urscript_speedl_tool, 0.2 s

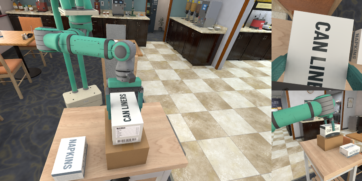R -18 449 430, 4 97 -24, -98 -1 -19, 119. Camera 1546, 4 59 81, 100 -7 0

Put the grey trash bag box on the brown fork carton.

speedl(in_tool([-0.004, 0.001, 0.023, 0.00, 0.00, 0.00]), a=5)
rq_move(30)
